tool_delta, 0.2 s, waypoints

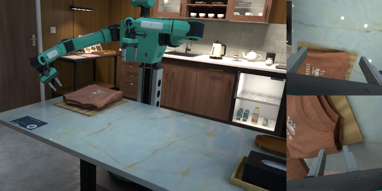R -540 445 1599, 43 83 36, -64 56 -53, 36. L -72 219 1533, 0 100 0, -49 -1 -87, 110. Base. Camera 1338, 2 28 96, 100 -6 0

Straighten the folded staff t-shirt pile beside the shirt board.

R504508516508500500500 L500500500 B500500500
